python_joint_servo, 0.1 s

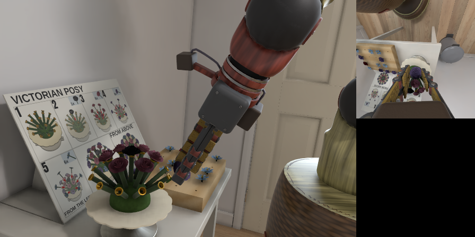R joints -46 -15 38 114 -40 48 -95, 401 189 191, 37 -31 -87, 22 95 -24, 33. Torso joints 132. Base. Camera 368 641 390, 11 -96 -25, -99 -14 7
arm.servo_j([-0.799, -0.264, 0.667, 1.986, -0.706, 0.840, -1.659])
arm.gripper.move(0.033)
torso.move(0.132)
base.move(0.000, 0.000, 0.000)

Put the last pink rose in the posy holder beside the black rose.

arm.servo_j([-0.787, -0.258, 0.686, 1.982, -0.748, 0.818, -1.631])
arm.gripper.move(0.031)
